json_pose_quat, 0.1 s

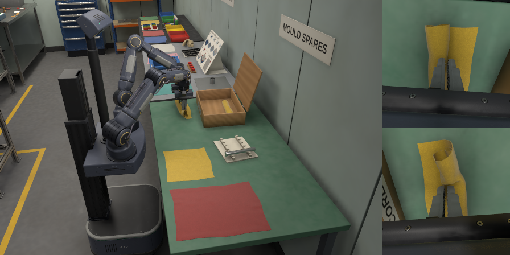R 428 214 37, 0 0 -100, -100 -5 0, 4. L 414 330 35, 0 0 -100, 100 5 0, 4. Base. Camera 314 -1564 948, 8 86 -51, 99 -10 -2
{"right": {"position": [0.428, 0.214, 0.037], "rotation": [0.001, 0.725, -0.688, -0.001], "gripper": 0.004}, "left": {"position": [0.414, 0.330, 0.035], "rotation": [0.001, 0.689, 0.725, -0.001], "gripper": 0.004}, "base": [0.000, 0.000, 0.000]}

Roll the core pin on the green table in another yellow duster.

{"right": {"position": [0.435, 0.213, 0.035], "rotation": [0.002, 0.725, -0.688, 0.001], "gripper": 0.007}, "left": {"position": [0.419, 0.329, 0.030], "gripper": 0.007}}
